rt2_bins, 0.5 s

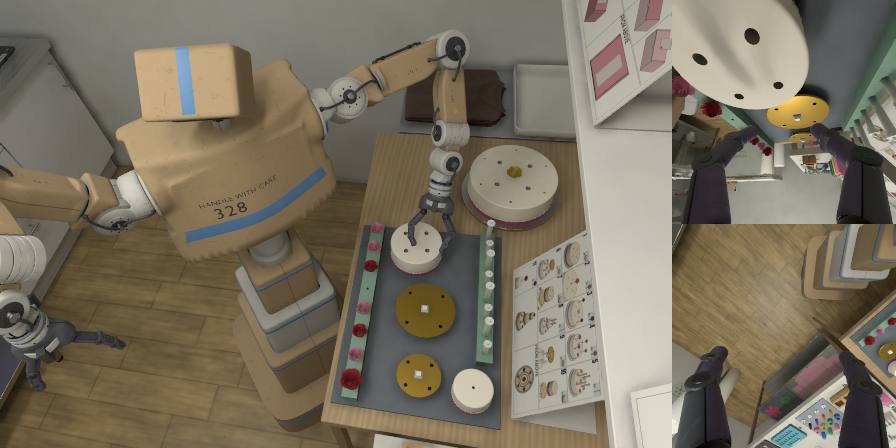R 307 -432 486, 0 0 -100, 0 100 0, 126, tips 0 -74 146, 0 74 147. L 252 374 137, 39 -47 -79, 77 64 0, 62, tips 0 40 146, 0 -39 147. Base. Camera 863 -104 1322, -55 20 -81, 48 87 -11

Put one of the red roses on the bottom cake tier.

0 128 128 128 128 128 128 0 128 128 128 128 128 128 91 51 117 123 125 57 128 128 128 128 128 128 128 128 128 128
